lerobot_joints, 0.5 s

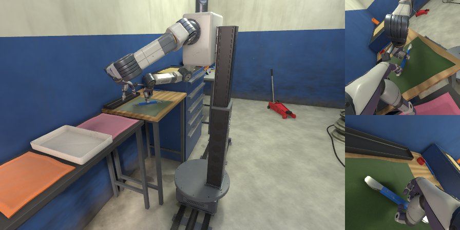R joints 27 -1 -64 82 -12 -106 104, 460 16 860, 0 0 -100, 68 -73 -1, 15, tips 17 26 106, 17 68 107, 7 44 74, -10 40 66, -21 38 59. L joints 46 57 -63 99 98 -61 -62, 467 218 967, 0 0 -100, -2 100 0, 96, tips 15 12 123, 23 -106 124, 6 -106 125, -10 -40 66, -21 -39 60. Torso joints 849. Base. Camera -284 1140 1343, 39 -83 -41, -91 -41 -3
{"right_j1.pos": 26.5, "right_j2.pos": -0.9, "right_j3.pos": -64.2, "right_j4.pos": 81.8, "right_j5.pos": -12.1, "right_j6.pos": -105.8, "right_j7.pos": 104.1, "right_grip.pos": 16, "right_thumb_x.pos": 17.0, "right_thumb_y.pos": 25.9, "right_thumb_z.pos": 106.1, "right_index_x.pos": 17.3, "right_index_y.pos": 67.9, "right_index_z.pos": 107.4, "right_middle_x.pos": 6.6, "right_middle_y.pos": 43.9, "right_middle_z.pos": 74.0, "right_ring_x.pos": -10.0, "right_ring_y.pos": 40.2, "right_ring_z.pos": 65.8, "right_little_x.pos": -20.9, "right_little_y.pos": 38.3, "right_little_z.pos": 59.0, "left_j1.pos": 45.6, "left_j2.pos": 57.1, "left_j3.pos": -63.3, "left_j4.pos": 98.7, "left_j5.pos": 98.1, "left_j6.pos": -60.6, "left_j7.pos": -61.9, "left_grip.pos": 100, "left_thumb_x.pos": 15.0, "left_thumb_y.pos": 12.3, "left_thumb_z.pos": 123.0, "left_index_x.pos": 23.2, "left_index_y.pos": -105.6, "left_index_z.pos": 124.3, "left_middle_x.pos": 5.9, "left_middle_y.pos": -106.2, "left_middle_z.pos": 125.3, "left_ring_x.pos": -9.7, "left_ring_y.pos": -40.2, "left_ring_z.pos": 66.1, "left_little_x.pos": -21.5, "left_little_y.pos": -39.1, "left_little_z.pos": 59.8, "t1.pos": 849.1, "forward.pos": 0.0, "left.pos": 0.0, "turn_left.pos": 0.0}

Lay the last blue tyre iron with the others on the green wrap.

{"right_j1.pos": 28.5, "right_j2.pos": 1.5, "right_j3.pos": -60.6, "right_j4.pos": 88.5, "right_j5.pos": -14.3, "right_j6.pos": -115.0, "right_j7.pos": 100.9, "right_grip.pos": 16, "right_thumb_x.pos": 17.4, "right_thumb_y.pos": 25.8, "right_thumb_z.pos": 106.5, "right_index_x.pos": 17.2, "right_index_y.pos": 68.0, "right_index_z.pos": 107.3, "right_middle_x.pos": 6.6, "right_middle_y.pos": 43.9, "right_middle_z.pos": 73.6, "right_ring_x.pos": -10.1, "right_ring_y.pos": 40.2, "right_ring_z.pos": 65.7, "right_little_x.pos": -20.9, "right_little_y.pos": 39.3, "right_little_z.pos": 59.9, "left_j1.pos": 45.6, "left_j2.pos": 57.1, "left_j3.pos": -63.3, "left_j4.pos": 98.6, "left_j5.pos": 98.0, "left_j6.pos": -60.7, "left_j7.pos": -61.9, "left_grip.pos": 100, "left_thumb_x.pos": 15.0, "left_thumb_y.pos": 12.0, "left_thumb_z.pos": 123.1, "left_index_x.pos": 23.1, "left_index_y.pos": -105.7, "left_index_z.pos": 124.2, "left_middle_x.pos": 6.0, "left_middle_y.pos": -106.2, "left_middle_z.pos": 125.3, "left_ring_x.pos": -9.8, "left_ring_y.pos": -40.2, "left_ring_z.pos": 65.9, "left_little_x.pos": -21.4, "left_little_y.pos": -38.5, "left_little_z.pos": 60.3, "t1.pos": 849.1, "forward.pos": 0.1, "left.pos": 0.0, "turn_left.pos": 0.0}
